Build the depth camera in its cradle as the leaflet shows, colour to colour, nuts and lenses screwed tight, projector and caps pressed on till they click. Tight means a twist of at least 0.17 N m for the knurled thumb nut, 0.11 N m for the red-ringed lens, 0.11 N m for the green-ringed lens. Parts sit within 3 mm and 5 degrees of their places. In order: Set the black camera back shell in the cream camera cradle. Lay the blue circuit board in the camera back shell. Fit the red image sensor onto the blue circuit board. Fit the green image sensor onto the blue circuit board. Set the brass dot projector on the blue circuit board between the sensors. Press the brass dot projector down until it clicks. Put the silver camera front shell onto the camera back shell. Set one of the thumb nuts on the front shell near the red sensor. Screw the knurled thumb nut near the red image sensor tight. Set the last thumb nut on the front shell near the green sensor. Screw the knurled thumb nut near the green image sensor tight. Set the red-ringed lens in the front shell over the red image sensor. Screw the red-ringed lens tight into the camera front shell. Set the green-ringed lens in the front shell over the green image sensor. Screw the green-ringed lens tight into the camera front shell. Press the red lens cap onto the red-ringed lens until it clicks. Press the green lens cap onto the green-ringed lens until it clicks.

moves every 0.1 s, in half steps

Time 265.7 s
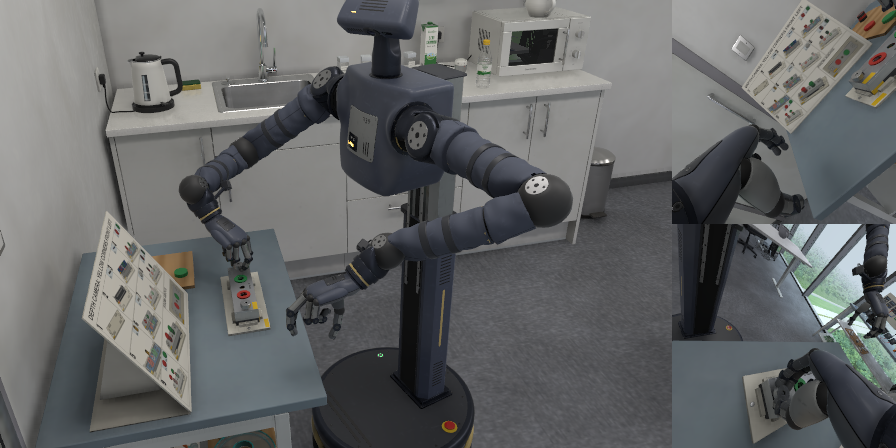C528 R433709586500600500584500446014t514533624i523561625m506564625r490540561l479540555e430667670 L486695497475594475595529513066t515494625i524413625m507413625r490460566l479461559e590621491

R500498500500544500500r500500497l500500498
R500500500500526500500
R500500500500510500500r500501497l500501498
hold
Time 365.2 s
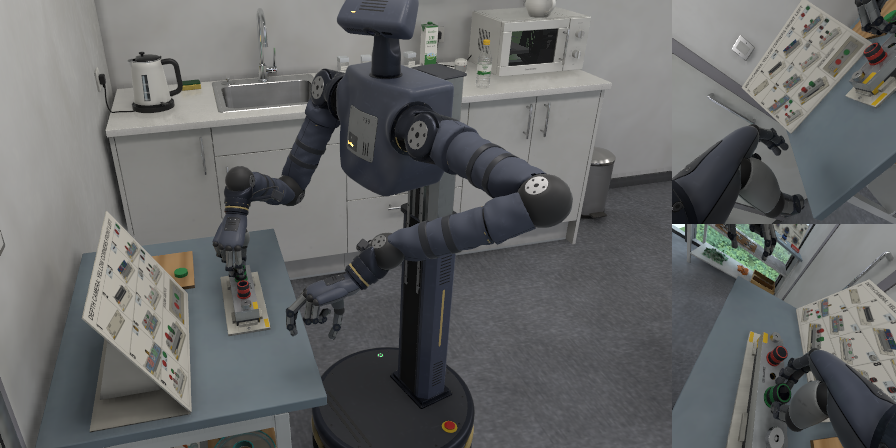C528 R437705572500600500483500402022t514528625i524565625m505565625r490543556l478542551e462694663 L486695497475594475595529513066t515494625i524413625m507413625r490460566l479461559e590621491

R500502500500490500500t500498500i500503500m500503500
R500502500500474500500t500497500i500504500m500504500
R500500500500452500500t500497500i500504500m500504500
R500500500500424500500i500502500m500502500
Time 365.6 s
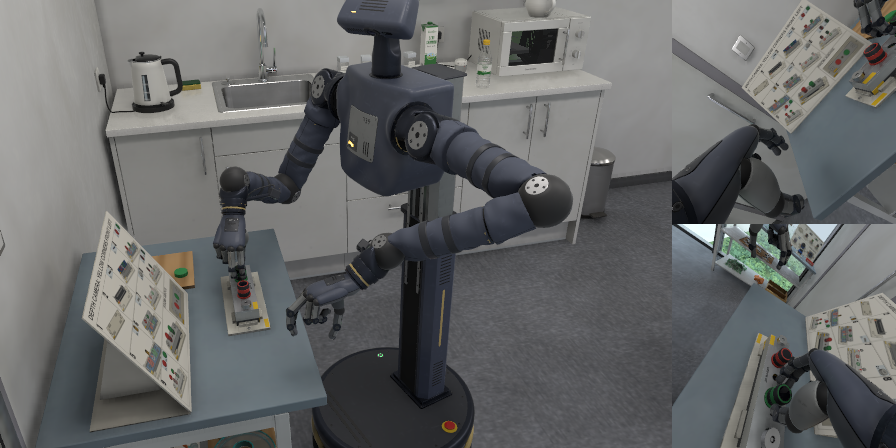C528 R437705572500600500502500400030t514525625i524569625m505569625r490543556l478542551e458692663 L486695497475594475595529513066t515494625i524413625m507413625r490460566l479461559e590621491

R498500501502402499500t500498500r500499501l500499501
R496500501500392500500t501499500r500499502l500500503
R498500501499390498500m501500500r500498506l500499504e442452446
R500498500499390498500r500499504l501498506
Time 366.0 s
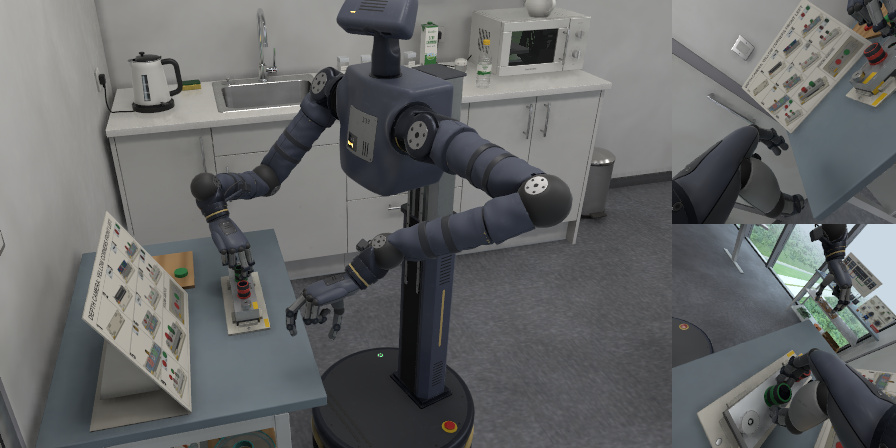C528 R437706573499600500571501429032t515523625i524570625m506570625r490541558l478541554e444682656 L485695497475594475595529513066t515494625i524413625m507413625r490460566l479461559e590621491

R501496498500390500500m501501500e435426438
R502498499500390500500i500501500r500498503l500500502e424402441
R498500501502390499500r500498503l500500502e433392437
R498500501502392499500r500499503e451392427
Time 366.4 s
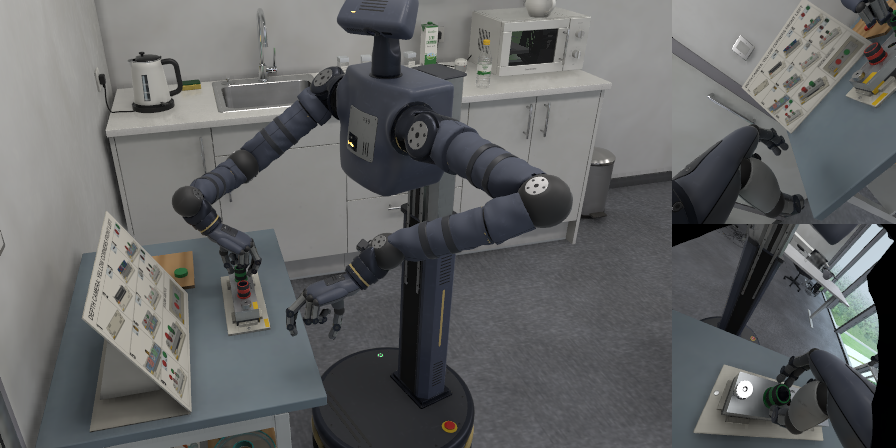C528 R437706572499600500600501503033t515523625i524571625m507571625r490539563l478540558e430664643 L486695497475594475595529513066t515494625i524413625m507413625r490460566l479461559e590621491

R500498500500392500500l501499502e469396426
R500498500500392500500r500501501e485400423
R500500500502390499500r500501501e498402425
R500500500502390499500r500501501e507410433
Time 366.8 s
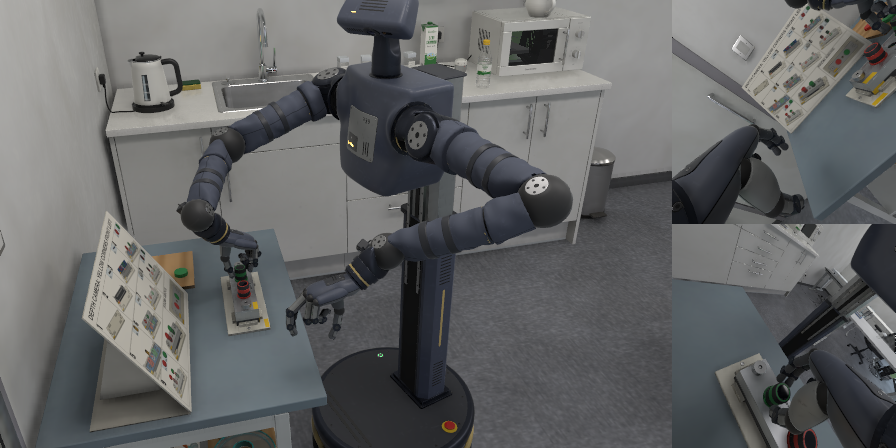C528 R437705572499600500566501575033t515523625i524571625m507571625r490540565l479539560e426642626 L486695496475594475595529513066t515494625i524413625m507413625r490460566l479461559e590621491

R500500500500396500500e510426445
R501500502502414499500r500500501e511444461
R501500502502436499500
R500500500500466500500
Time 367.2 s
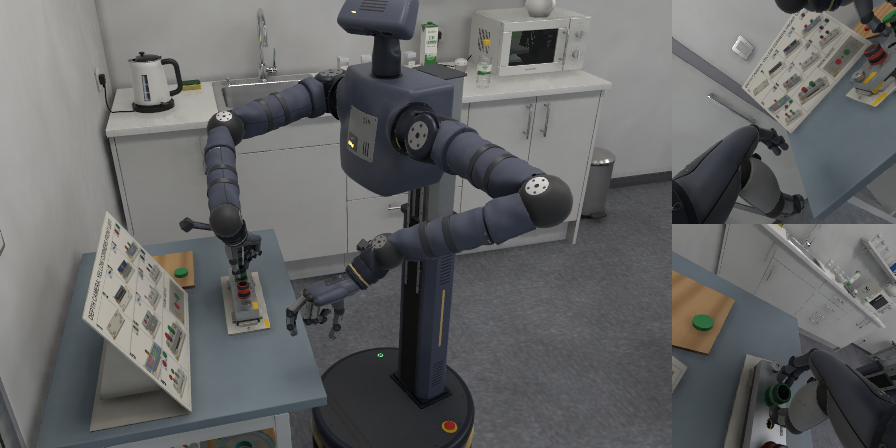C528 R437705572500600500508500600033t515523625i524571625m507571625r490540566l479539560e428630618 L486695496475593475595529513066t515494625i524413625m507413625r490460566l479461559e590621491

R500500500500488500500
hold
hold
hold
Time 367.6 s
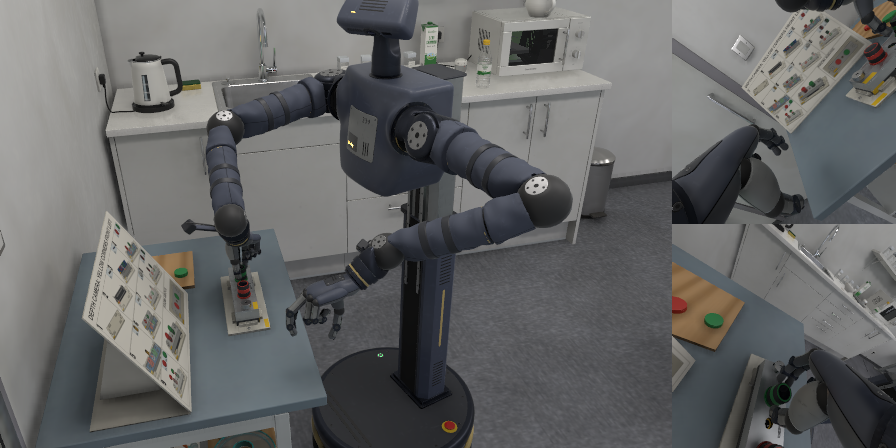C528 R437705572500600500503500600033t515523625i524571625m507571625r490540566l479539560e429629618 L486695496475594475595529513066t515494625i524413625m507413625r490460566l479461559e590621491

Re499512504
Re498524509
Rt500503500i500497500m500497500e499530511
Rt500506500i500495500m500495500
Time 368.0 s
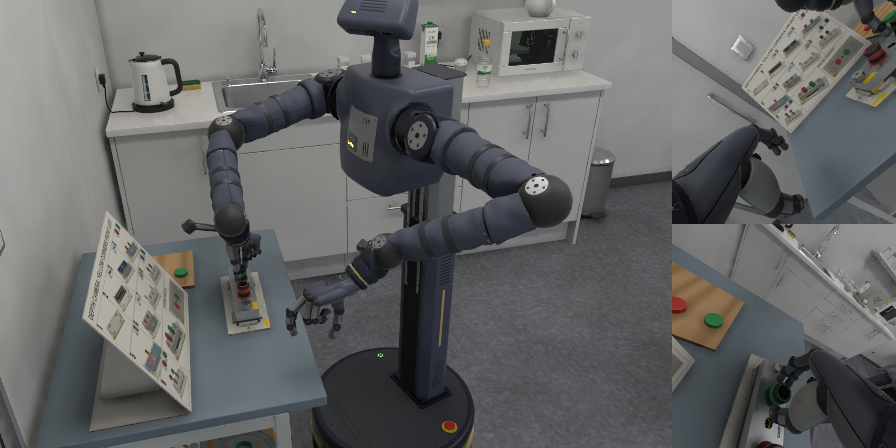C528 R437705572500600500503500600030t515524625i524569625m507569625r490540566l479539560e428633619 L486695497475594475595529513066t515494625i524413625m507413625r490460566l479461559e590621491

R501500502500502500500i500495500m500495500e500518506
R500500500500504500500t500505500i500495500m500495500e500518508
R500500500500506500500t500503499i500499499m500499499e500508506
R500500500500508500500t501510497i499496499m499496498r500500498l500500498
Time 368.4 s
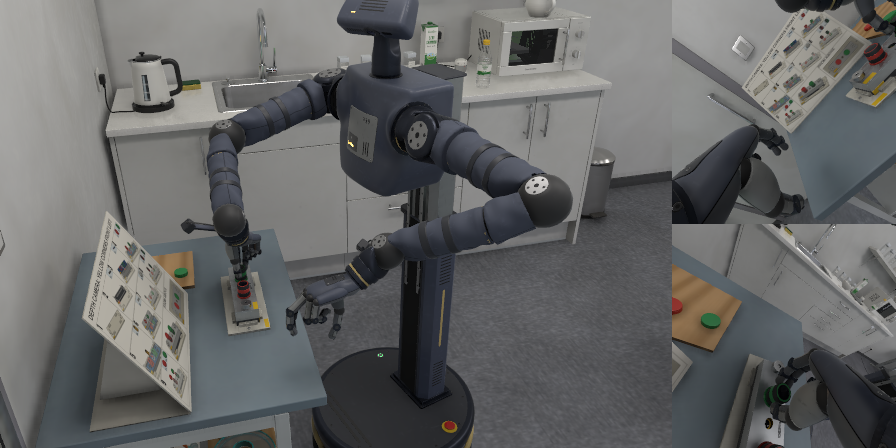C528 R437705572500600500506500600024t515527625i524566625m507567625r490540566l479539560e428636620 L486695497475594475595529513066t515494625i524413625m507413625r490460566l479461559e590621491

R500500500500512500500t502517495i498492498m499493497r500500497
R500500500500530500500t502521494i498490498m499491497l501500497
R501500502500554500500t502519494i499490497m500491497r500500497l501501497
R501500502498576501500t502520494i499489497m500491497r500500497
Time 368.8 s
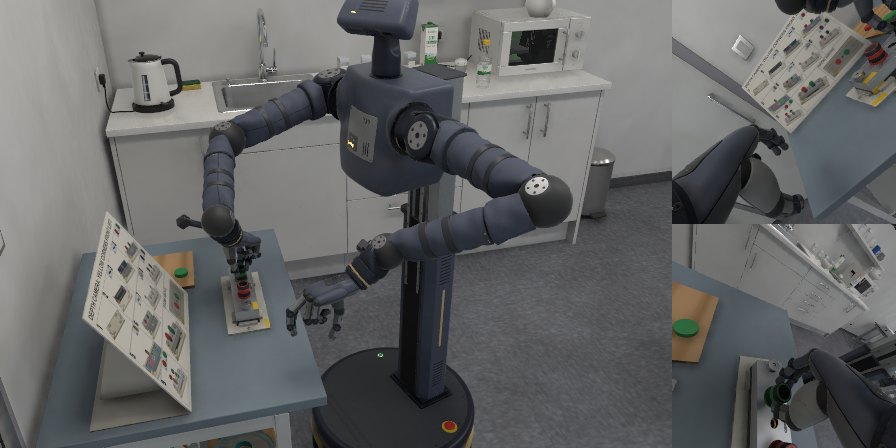C528 R437705572500600500535500594021t515529624i524565625m506565625r490540562l479540556e428638621 L486695496475594475595529513066t515494625i524413625m507413625r490460566l479461559e590621491

R501500502498594501500r500500497l501500498
R501500502499604498500i498490497r500500497l500500498
R501500502499606498500
R501500502500606500500r500501497l500500498
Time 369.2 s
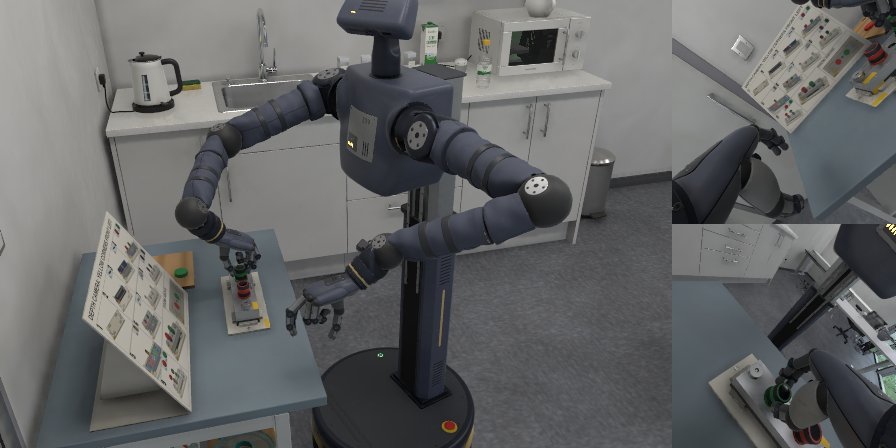C528 R437706572500600500590500543021t514529624i524565625m506565625r490540559l479540554e424642631 L485695497475594475595529513066t515494625i524413625m507413625r490460566l479461559e590621491

R501500502500606500500
R501500502498604501500l500501498
R502500501498604501500
R502500499500606500500r499501499
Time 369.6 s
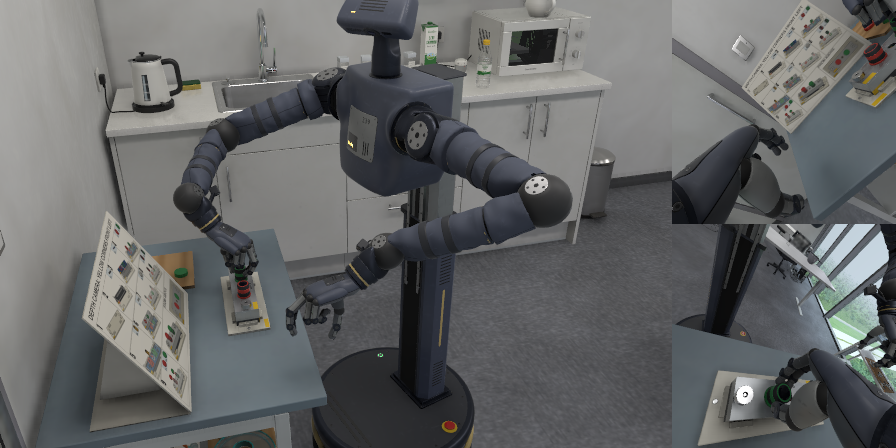C528 R437706573499600501594501467021t514529624i524565625m506565625r490541557l478541552e420646651 L485695497475594475595529513066t515494625i524413625m507413625r490460566l479461559e590621491

R500500500499606498500
R500500500498600499500t504520493r499501499l500501499
R502500499498590501500
R502500499498576501500
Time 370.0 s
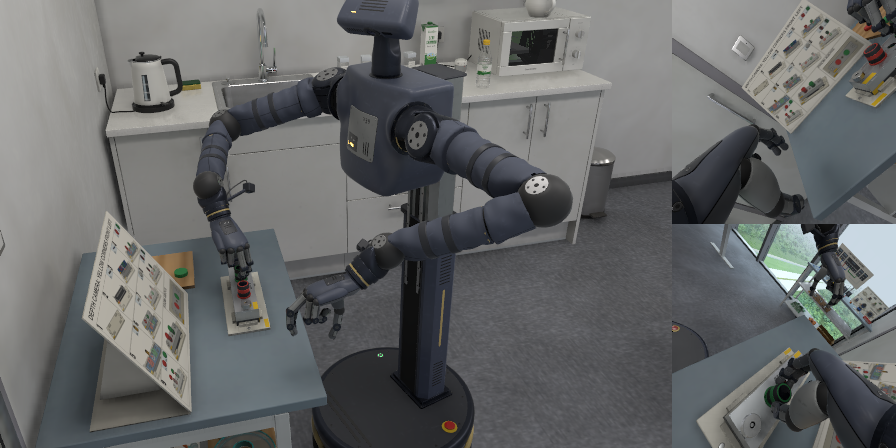C528 R437706573500600500551501414021t514529624i524565625m506565625r490542556l478542551e419645668 L486695497475594475595529513066t515494625i524413625m507413625r490460566l479461559e590621491

R502498499498550499500r500502499
R502498499499530498500e507512515
R501500498500522500500e509524510
R503500497500520500500e517544509
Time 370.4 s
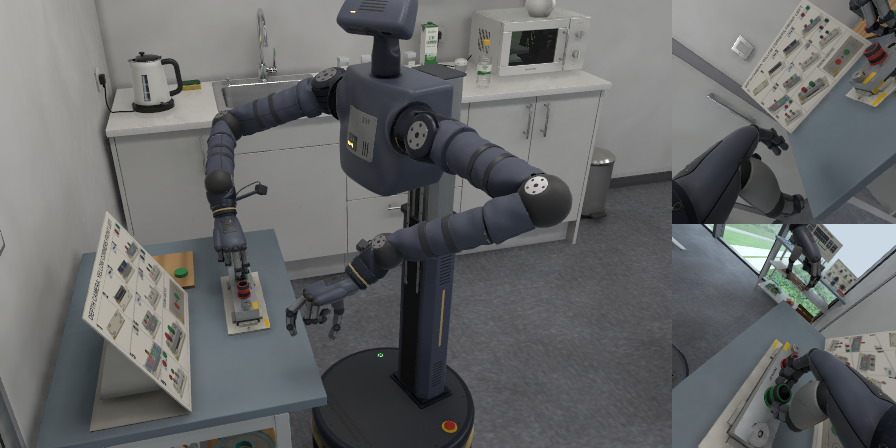C528 R437706573500600499529499404021t514528624i524565625m506565625r490543555l478542551e420647673 L486695497475594475595529513066t515494625i524413625m507413625r490460566l479461559e590621491

R505498496500520500500e534576509
R505498496501520502500e562616504
R503498497501520502500e580628495
R500500500500522500500e581612486
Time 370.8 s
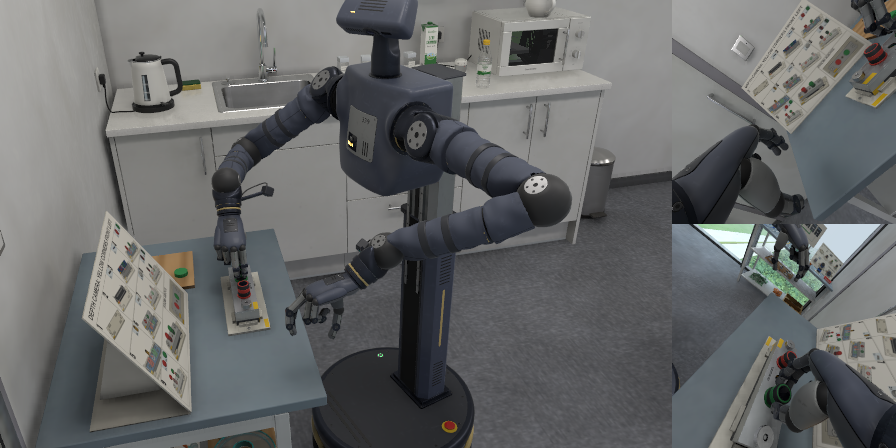C528 R437705572500600499514499401021t514528624i524564625m506564625r490543555l478542551e431668675 L485695497475594475595529513066t515494625i524413625m507413625r490460566l479461559e590621491

R499500498500522500500e577590479
R501498498500526500500e592590464
R501498498500540500500e629604442
R502500499502544499500e633590435
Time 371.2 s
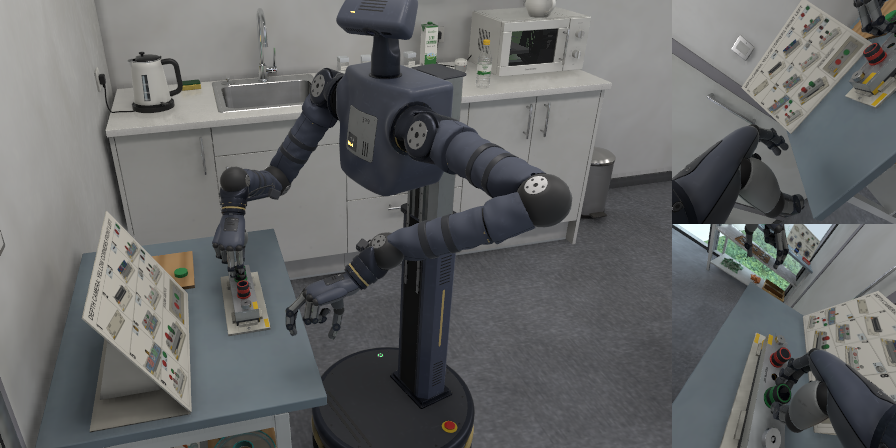C528 R437705572500600499489499401021t514528624i524564625m506564625r490543555l478542551e452688668 L485695497475594475595529513066t515494625i524413625m507413625r490460566l479461559e590621491

R502502501502526499500e581546457
R502500499502508501500
hold
hold
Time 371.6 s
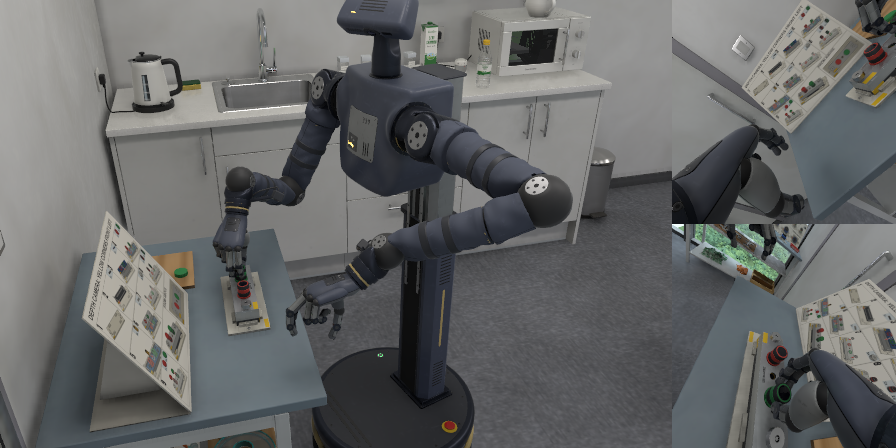C528 R437706572500600500482500402021t514528624i524565625m506564625r490543555l478542551e463694663 L485695497475594475595529513066t515494625i524413625m507413625r490460566l479461559e590621491

Rt502513497i499495499m500495499
R502500499500498500500t500502500i500499500m500499500
R500500500500496500500t500499500i500501500m500501500
R500500500500492500500t500498500i500502500m500502500
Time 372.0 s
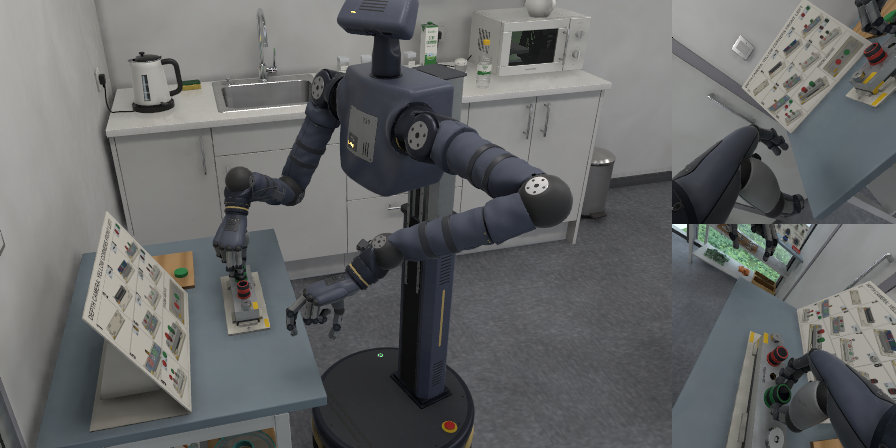C528 R437705572500600500484500401025t514526625i524566625m506566625r490543555l478542551e462694663 L486695497475594475595529513066t515494625i524413625m507413625r490460566l479461559e590621491

R500500500500474500500t500497500i500504500m500504500
R500500500502450499500t500497500m500504500
R500500500502422499500
R498500501500402500500r500498502l500499502
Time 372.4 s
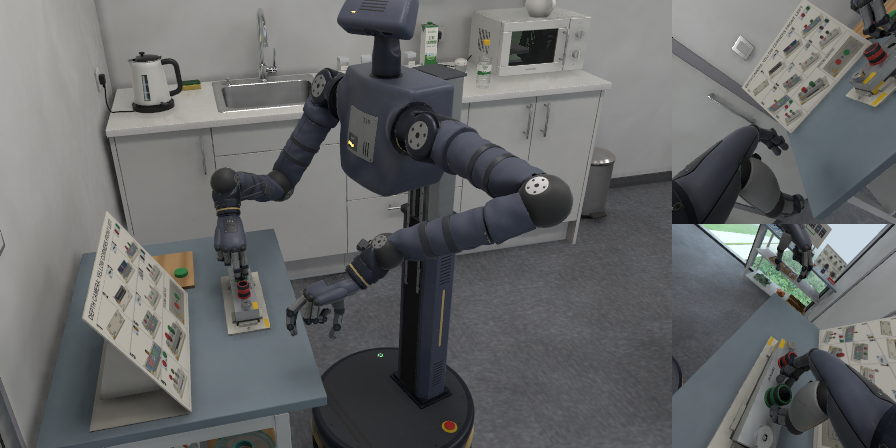C528 R437706572499600501528501404031t514523624i524569625m506570625r490543555l478542551e455690662 L486695497475594475595529513066t515494625i524413625m507413625r490460566l479461559e590621491

R498500501499394498500i500501500r500499504l500499503
R498500501499392498500r500498507l501498506
R500498500499390498500t501500500l501499504
R502498499499388498500r500499503l500500503e437428437
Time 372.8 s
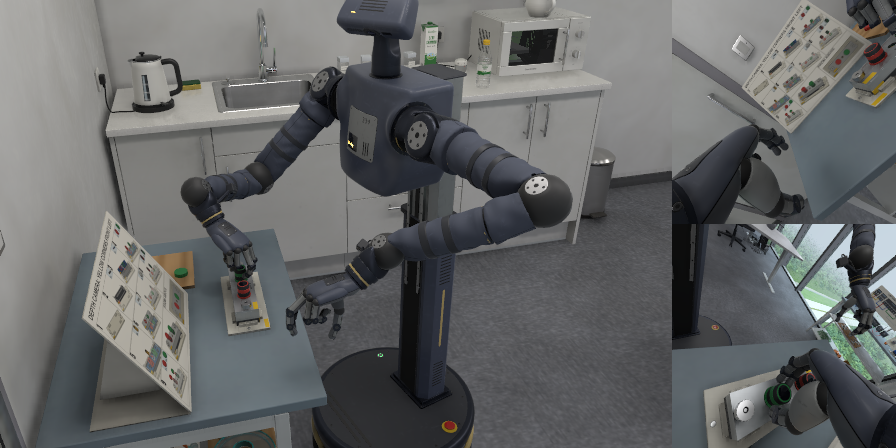C528 R437706572500600500589500454032t515523624i524570625m506570625r490541562l478540556e441679653 L486695497475594475595529513066t515494625i524413625m507413625r490460566l479461559e590621491

R502498499500390500500m500501500r500500502l500500502e427404438
R498500501500392500500r500500502e435394436
R498500501502392499500r500500502e453392426
R500498500502390499500r500500502l501500501e470396421
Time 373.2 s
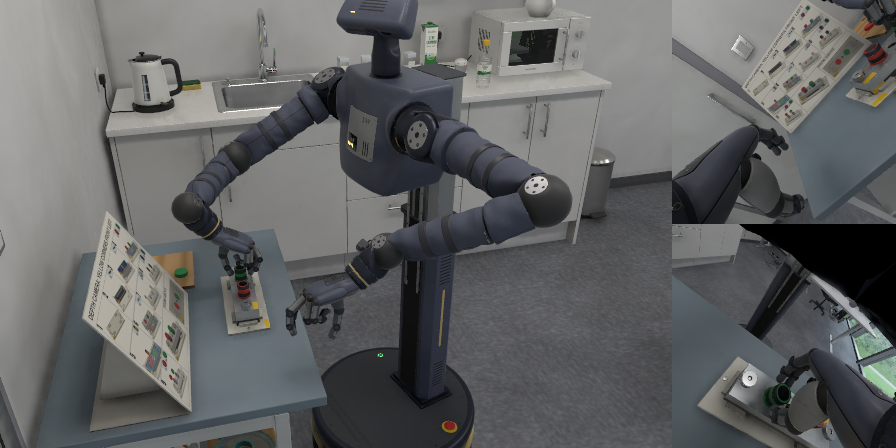C528 R437706572500600500594500533032t515523624i524570625m506571625r490541564l478540558e428658639 L485695497475594475595529513066t515494625i524413625m507413625r490460566l479461559e590621491

R499498498500390500500e485398423
R499500498500392500500e498404423
R500500500500392500500l500499501e506410431
R501500502500396500500e511436447
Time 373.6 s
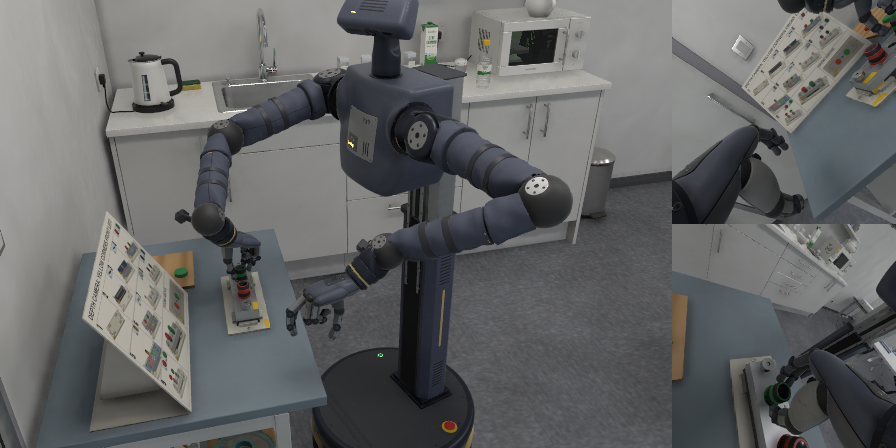C528 R437706572499600499541501591032t515523624i524570625m506571625r490541566l479539559e427637623 L486695496475594475595529513066t515494625i524413625m507413625r490460566l479461559e590621491

R501500502502412499500e510450466
R501500502502436499500
R501500502502466499500e505478488
R501500502500488500500
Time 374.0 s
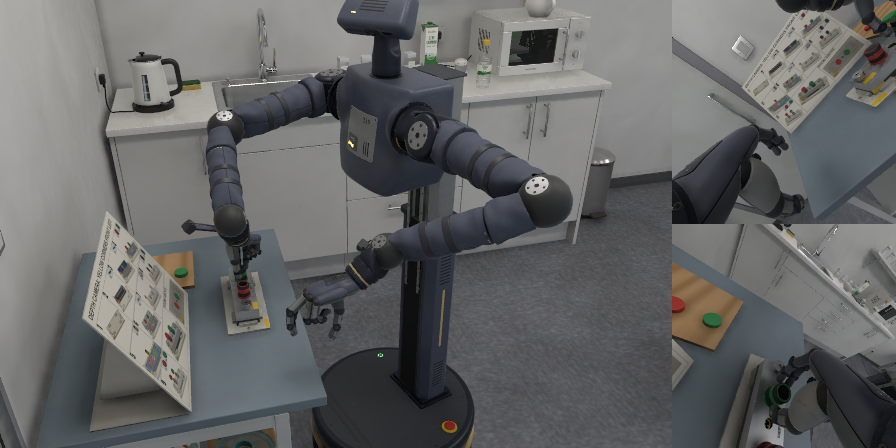C528 R437705572500600500503500600032t515523624i524570625m506571625r490541566l478539560e429630618 L486694496475594475595529513066t515494625i524413625m507413625r490460566l479461559e590621491

hold
hold
hold
Re498514507
R500500500e498528509
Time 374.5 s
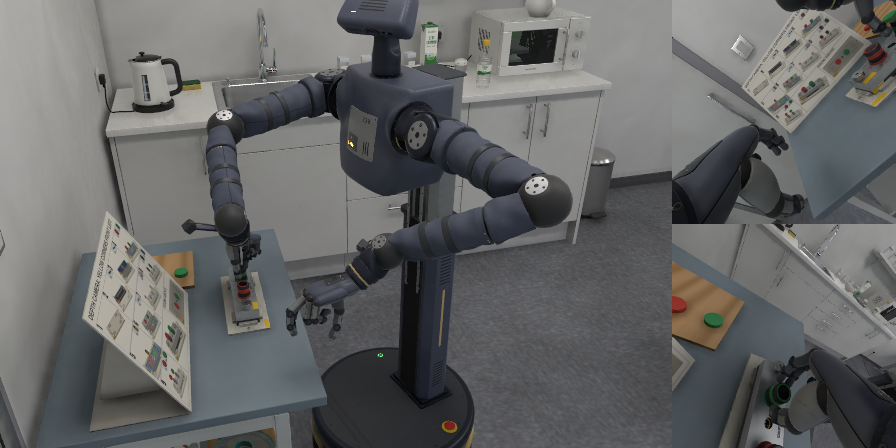C528 R437705572500600500503500600032t515523624i524570625m506571625r490541566l478539560e428630618 L486695497475594475595529513066t515494625i524413625m507413625r490460566l479461559e590621491

Rt500503500i500497500m500497500e500532508
R500500500500502500500t500505500i500495500m500495500
Rt500505500i500495500m500495500e501518504
R500500500500504500500t500505500i500494500m500495500
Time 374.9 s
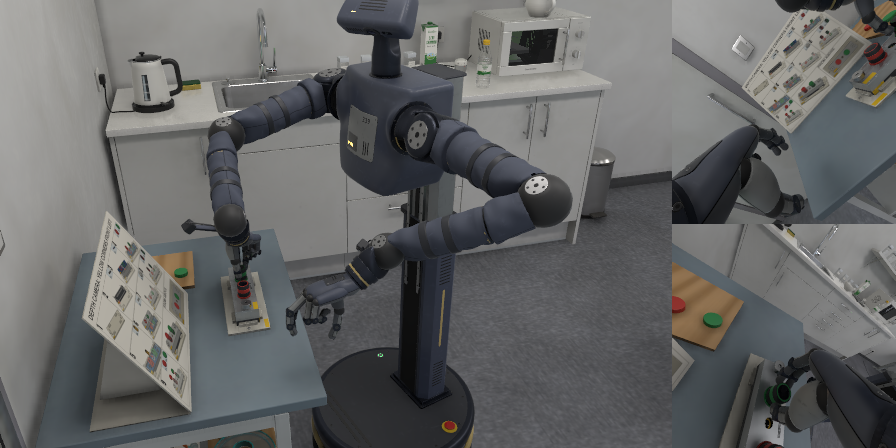C528 R437705572500600500504500600026t515526624i524567626m506567625r490541566l478539560e428635620 L486695497475594475595529513066t515494625i524413625m507413625r490460566l479461559e590621491

R500500500500504500500t500501500i499498500m500499500
R500500500500508500500t501509497i499495498m500496498r500500499l500501499
R500500500500514500500t502517495i498492497m500493497r500500497l501500497
R500500500500530500500t502520493i499490496m500491496l501501497
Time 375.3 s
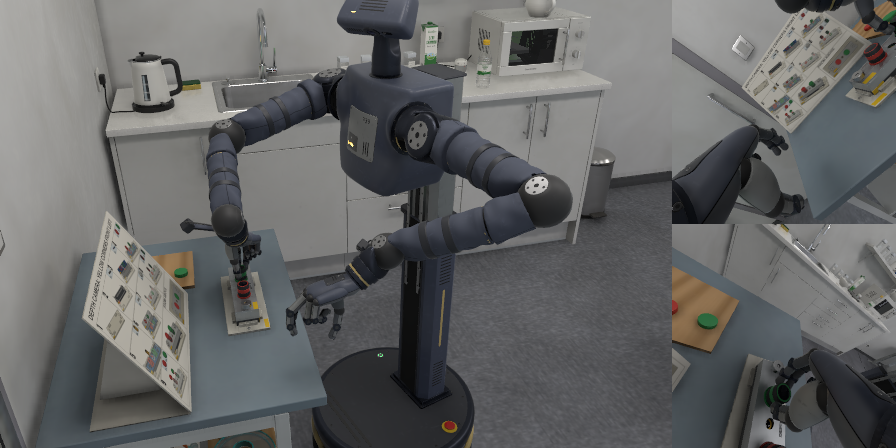C528 R437706572500600500510500599022t515528624i524566625m506565625r490541564l478539558e428636620 L486695497475594475595529513066t515494625i524413625m507413625r490460566l479461559e590621491

R500500500500552500500t502519494r500500497
R500500500500576500500t502519494i498489497m500491497r500500497l501501498
R501500502498594501500l500500498
R501500502498604501500t502517495i498490498m500492497r500500497l500500498
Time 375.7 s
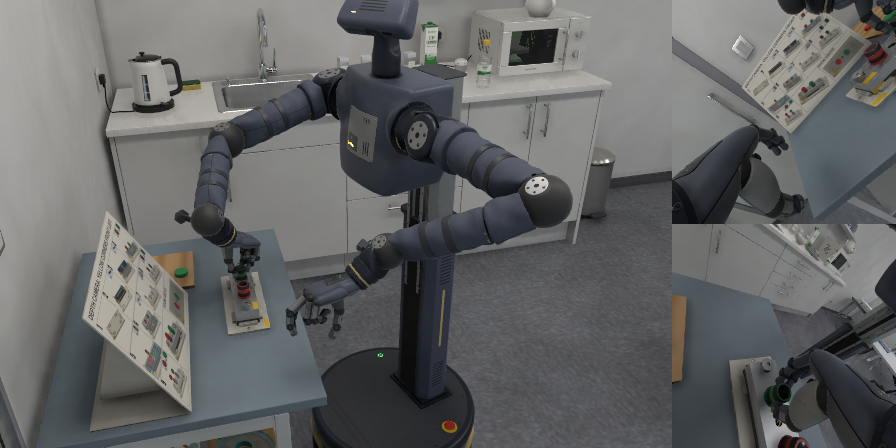C528 R437706572499600500559500581021t515529624i524565625m506565625r490541561l479540555e427640625 L486695496475594475595529513066t515494625i524413625m507413625r490460566l479461559e590621491

R501500502500606500500t502513497i499492498m500494498l500500498
R501500502499606498500t502515496m500493498r500501497l500501498
R501500502498606499500t502518495i498491497m499492497l500501498
R501500502500606500500t502520494i498490497r500501498l500501498
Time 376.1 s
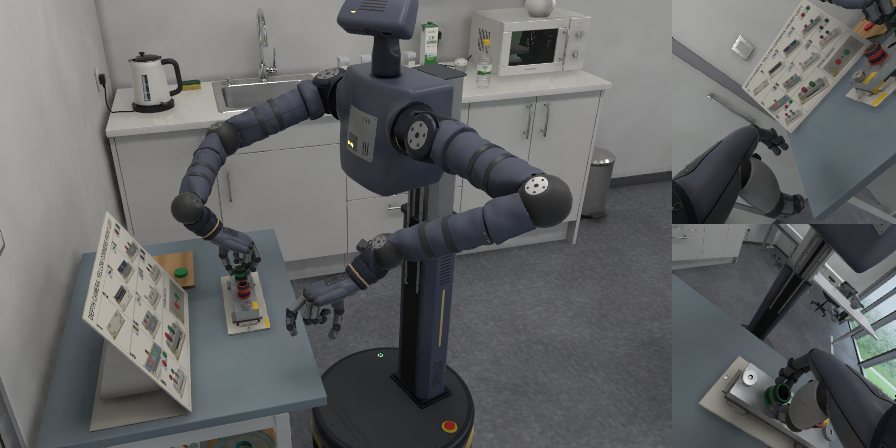C528 R437706572500600500599500515022t515528624i524565625m506565625r490541558l478541553e421644641 L486695496475594475595529513066t515494625i524413625m507413625r490460566l479461559e590621491

R501500502500604500500r500501498
R500500500500604500500l500501499
R501500502498606501500r499501499
R501500502498600501500
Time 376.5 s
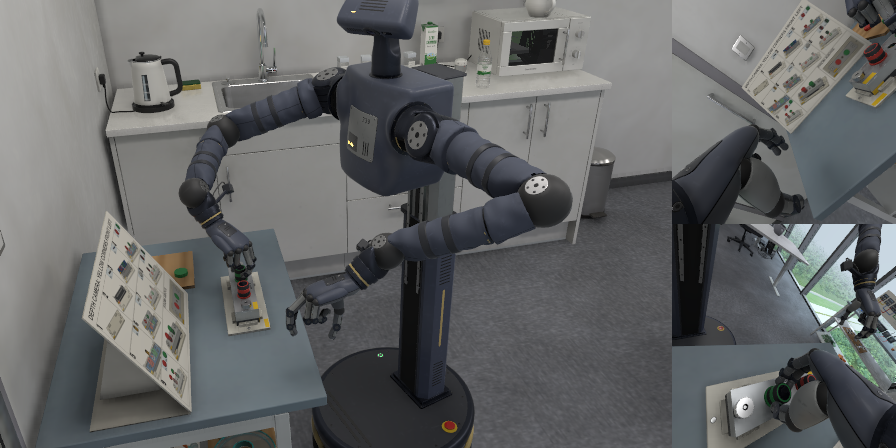C528 R437706572499600501581501441021t515528624i524565625m506565625r490542556l478542551e419645661 L486695497475594475595529513066t515494625i524413625m507413625r490460566l479461559e590621491

R502500499498590499500
R502500499499576498500
R502498499500550500500e504506528
R502498499500530500500
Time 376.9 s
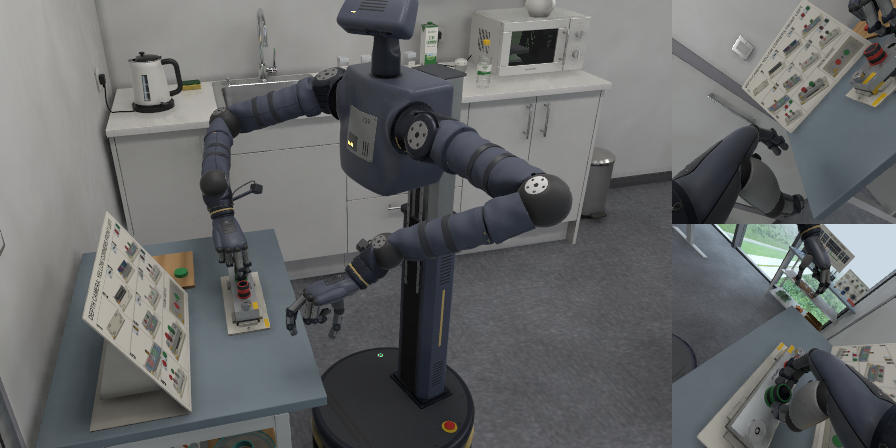C528 R437706573500600500539500408021t514529624i524565625m506565625r489542556l478542551e419644672 L486695497475594475595529513066t515494625i524413625m507413625r490460566l479461559e590621491

R501500498498522501500e510522512
R503500497500520500500e518544511
R505498496500520500500e536580508
R505498494500520500500t504520494e562618504
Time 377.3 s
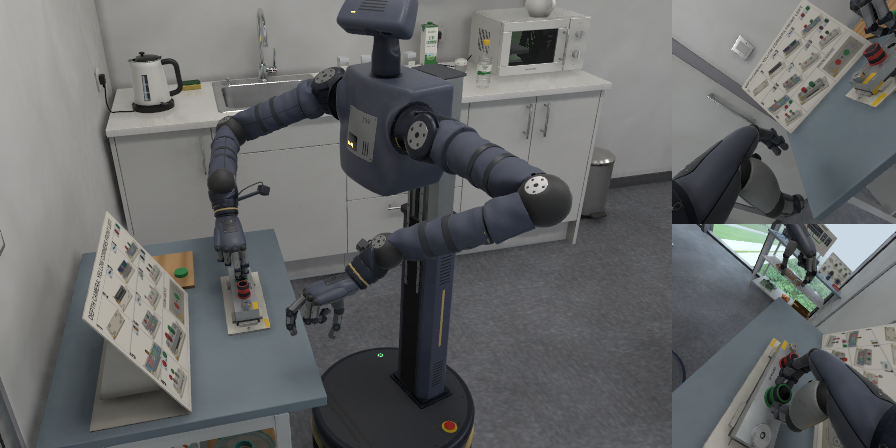C528 R437706573500600500523500403021t514528624i524564625m505565625r489542556l478542551e423654674 L485695497475594475595529513066t515494625i524413625m507413625r490460566l479461559e590621491

R503498497501520502500e578626495
R500500500501522502500e582610488
R501500498500522500500e578592481
R501498498500526500500e592592466
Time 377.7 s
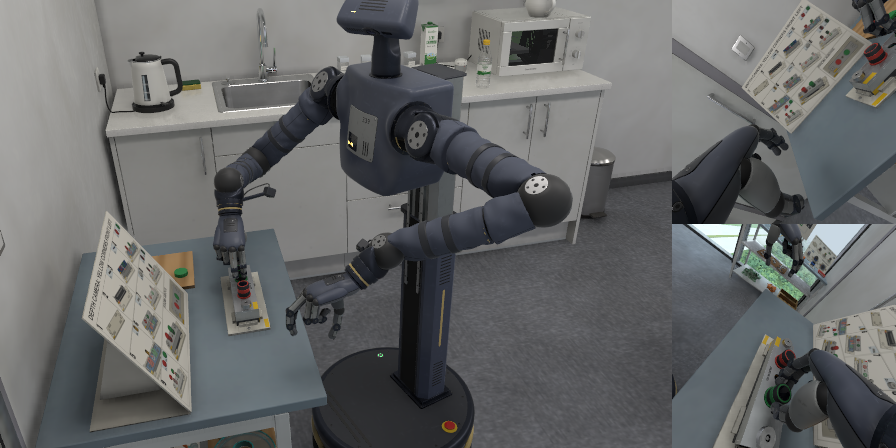C528 R437706572500600500507500400021t514528624i524564625m505564625r489542556l478542551e439677673 L486695497475594475595529513066t515494625i524413625m507413625r490460566l479461559e590621491

R501498498501538502500e629604442
R502500499500542500500e633590435
R502500501502528499500
R502500499
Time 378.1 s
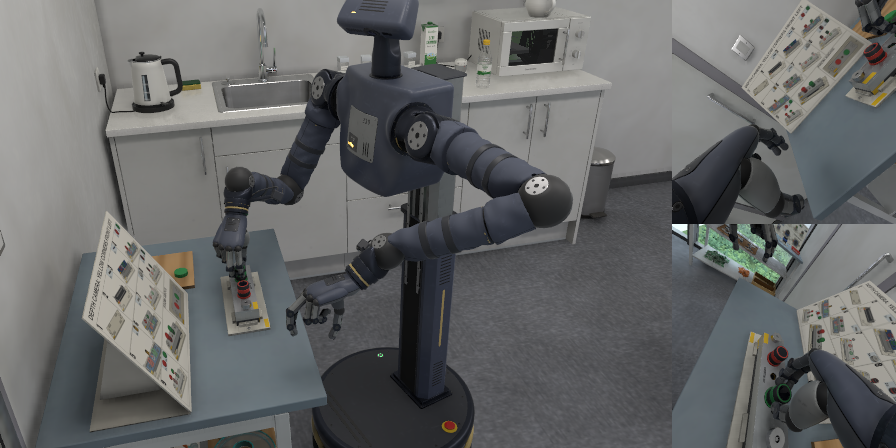C528 R437706573500600499482499402021t514528624i524564625m505565625r489542556l478542551e462694663 L486695496475594475595529513066t515494625i524413625m507413625r490460566l479461559e590621491

Re507502494
R500500500
hold
Rt503512497i499494499m500495499
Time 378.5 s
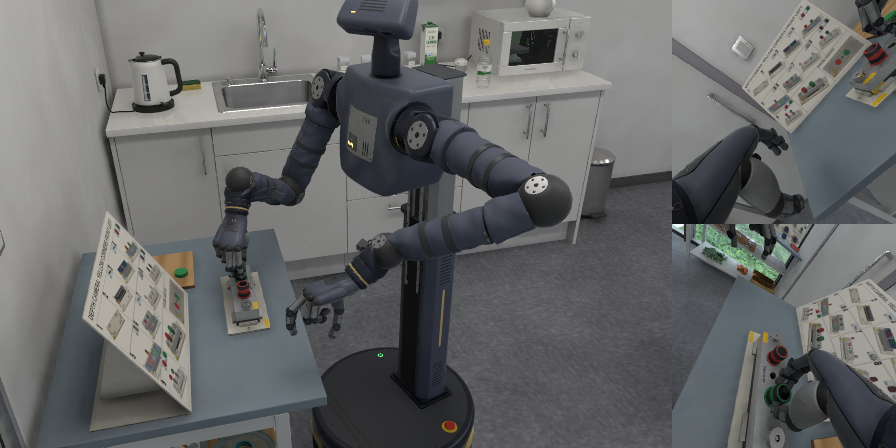C528 R437706573500600500482500402021t515528624i524564625m505565625r489542556l478542551e462694663 L486695497475594475595529513066t515494625i524413625m507413625r490460566l479461559e590621491

R500500500500498500500t500502500i500499500m500499500
R500500500500496500500t500499500i500501500m500501500
R500500500500496500500t500498500i500502500m500503500
R500500500500488500500t500497500i500504500m500504500
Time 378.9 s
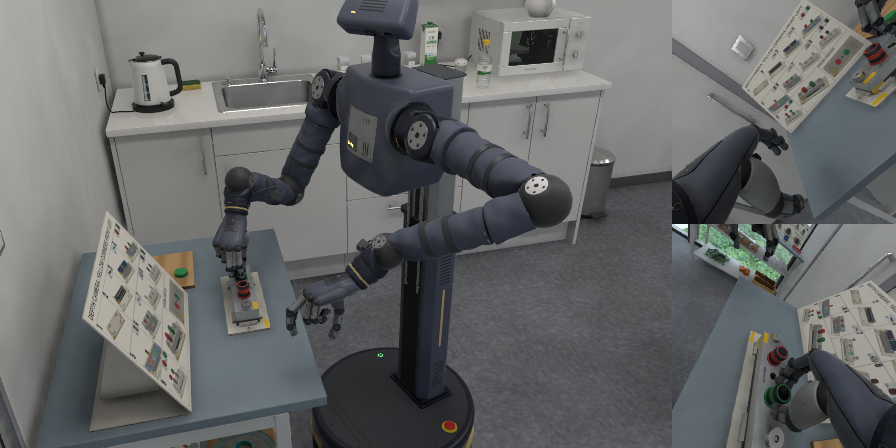C528 R437706572500600500484500401025t515526625i524566626m505566625r489542556l478542551e462694663 L486695497475594475595529513066t515494625i524413625m507413625r490460566l479461559e590621491

R500500500500468500500t500497500i500504500m500504500
R500500500500442500500t500497500
R500502500500416500500r500498503l500500502
R498500501500398500500r500498506l501498505
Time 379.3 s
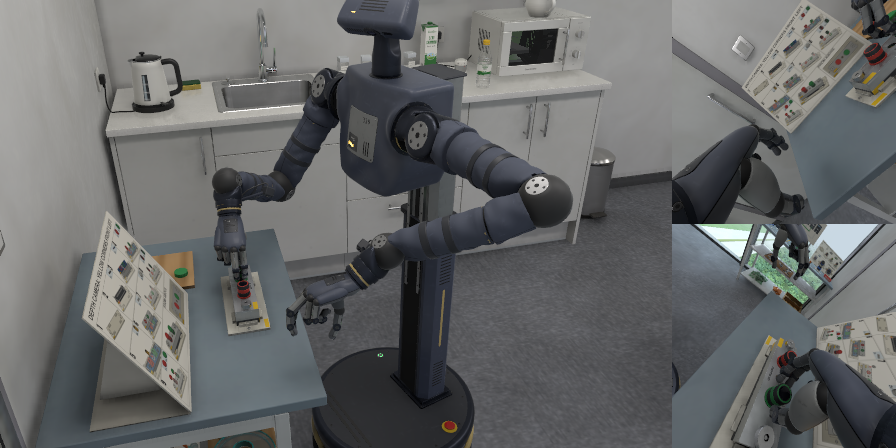C528 R437706572499600500524500403032t514523625i524570626m505570625r489542557l478542552e453689662 L486695497475594475595529513066t515494625i524413625m507413625r490460566l479461559e590621491

R498500501499392498500i499500500m501500500r501498506l501497504
R498498501501390498500t501500500r500500503l501498505e445452441
R502498499499390498500r500500502l500500503e444442433
R503498497499390498500r500500502l500500503e432418439
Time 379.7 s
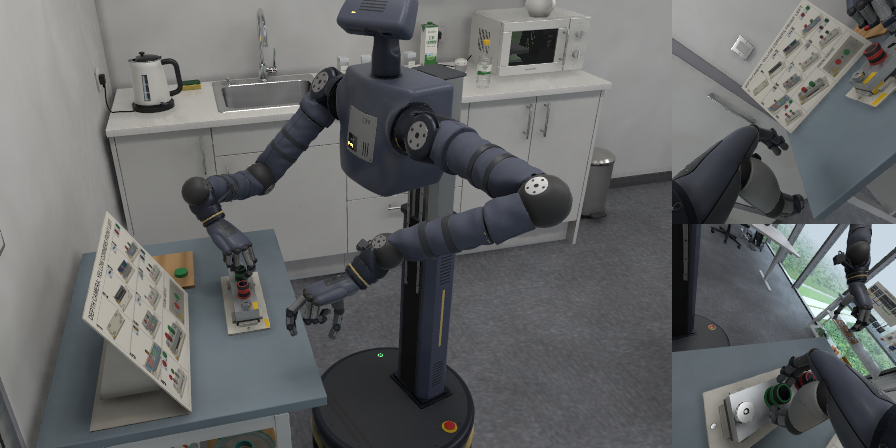C528 R437706572500600500587500451033t515523625i524570626m506570625r490540562l478539557e440678651 L486695497475594475595529513066t515494625i524413625m507413625r490460566l479461559e590621491

R500498500500390500500r500500502e428398440
R498500501500392500500r500500502e440394432
R498500501502392499500r500500502e459394425
R500498500502392499500e474396420
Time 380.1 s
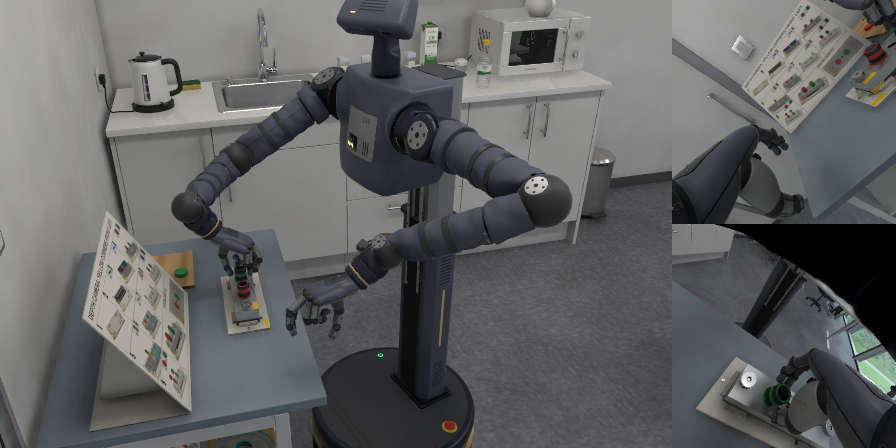C528 R437706572500600500596500529033t515523625i523570626m506570625r490540565l478539559e428656637 L486695497475594475595529513066t515494625i524413625m507413625r490460566l479461559e590621491

R499498498500390500500e489400422
R500500500500390500500e500404425
R501500502500392500500e508416437
R501500502500400500500e511438453
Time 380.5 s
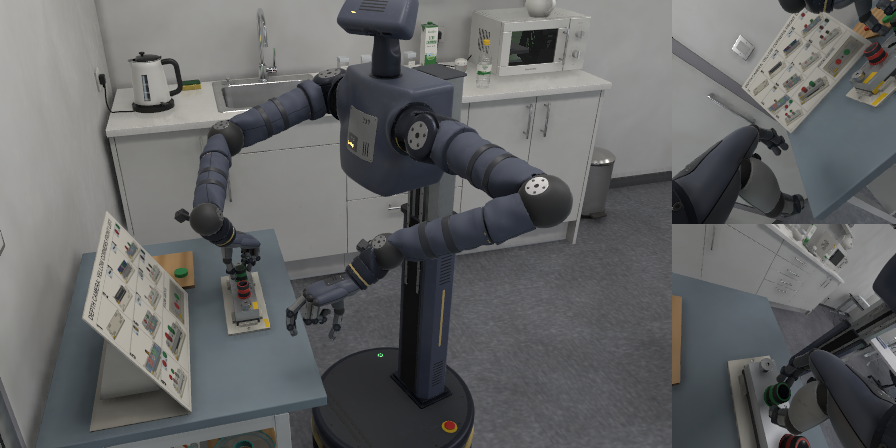C528 R437706572500600500545500589033t515523625i523570626m506570625r490540566l478539559e427636622 L486695496475594475595529513066t515494625i524413625m507413625r490460566l479461559e590621491

R500500500502420499500e511454467
R500500500502444499500
R500500500500474500500
R501500502
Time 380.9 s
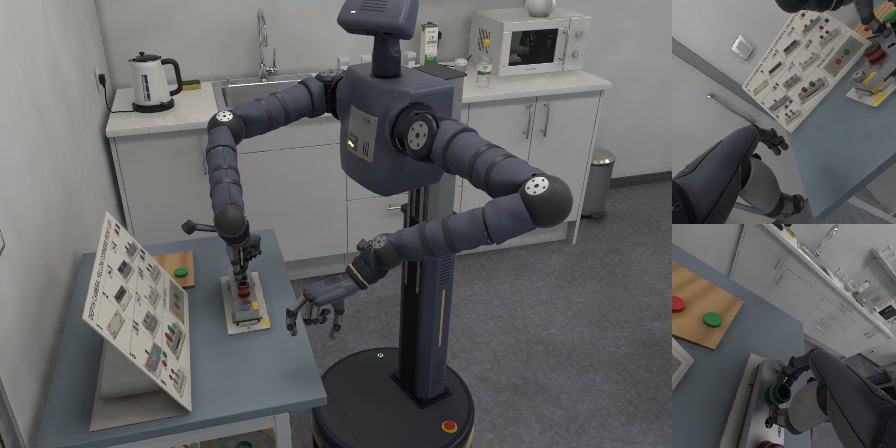C528 R437706572500600500503500600033t515523625i523570626m506570625r490540566l478539559e429630618 L486695496475594475595529513066t515494625i524413625m507413625r490460566l479461559e590621491

R499500502500500500500
R500500500
hold
hold
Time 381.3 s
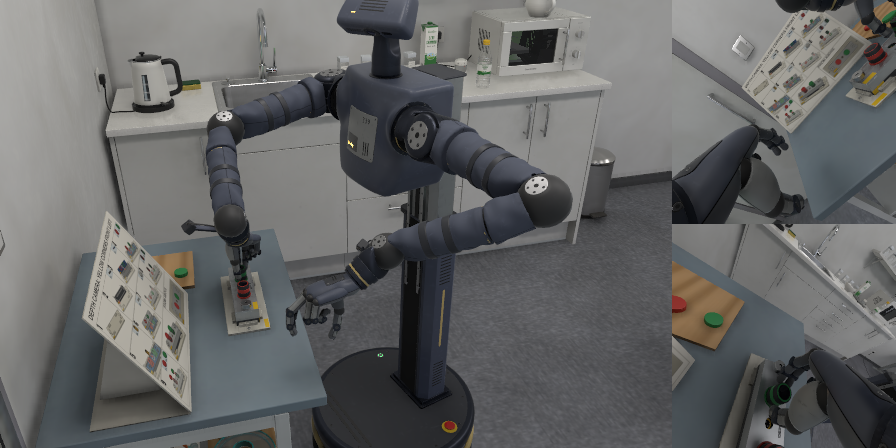C528 R437706572500600500503500600033t515523625i523570626m506570625r490540566l478539559e429630618 L486695497475594475595529513066t515494625i524413625m507413625r490460566l479461559e590621491

Re499512504
Re498524509
Rt500506500i500494500m500495500e499528511
hold
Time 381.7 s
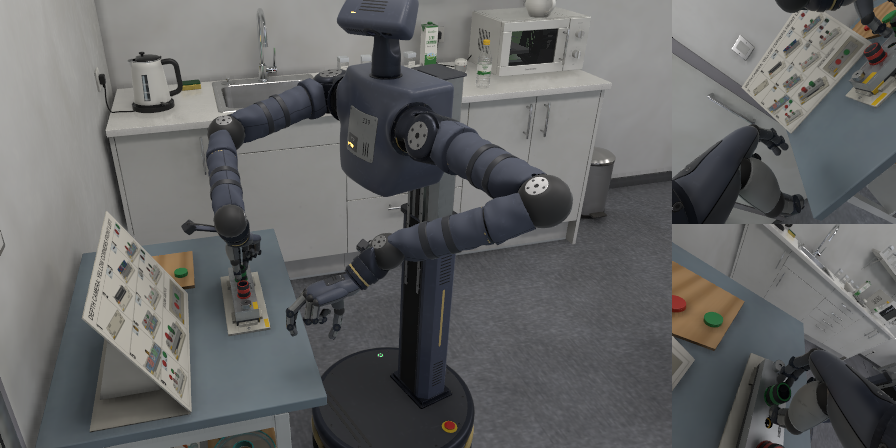C528 R437706572500600500503500600030t515524625i523569626m506569625r490540566l478539559e428634619 L486695497475594475595529513066t515494625i524413625m507413625r490460566l479461559e590621491

R500500500500502500500t500506500i500494500m500495500e500516508
R500500500500504500500t500502500i500500499m500499500
R500500500500506500500t500508498i499495498m500496498r500500499
R500500500500510500500t501515496i499491498m499493497r500500497l501500497
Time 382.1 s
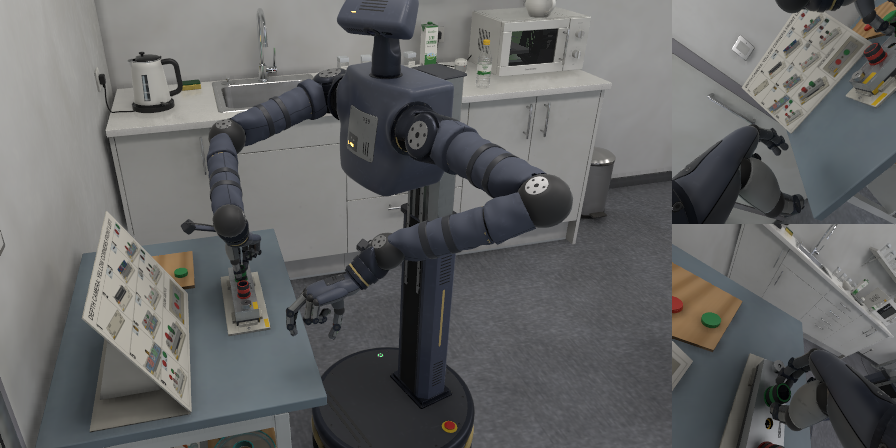C528 R437706572500600500506500600024t515527625i524566625m506566626r490540566l478539559e428636620 L486695497475594475595529513066t515494625i524413625m507413625r490460566l479461559e590621491

R500500500500518500500t502520493i499488497m499490496
R500500500500536500500t502513496i499492498m500493498r500500497
R500500500500560500500r500500497l501501498
R500500500498582501500l501501498
